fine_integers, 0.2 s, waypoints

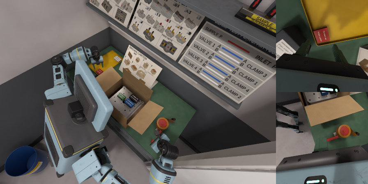R 439 -321 1137, 12 54 -84, 97 13 22, 0. L 437 543 957, -1 -2 -100, 97 -23 0, 70. Base. Camera 172 -348 2038, 36 35 -87, 82 -56 11
43929,-32063,113703,-17678,-21490,-7408,0,43711,54300,95658,24499,19434,-325,7019,0,0,0

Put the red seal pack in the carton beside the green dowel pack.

43927,-32070,113710,-17680,-21489,-7409,0,43698,54325,95624,25977,17454,-340,7019,-2,-8,1
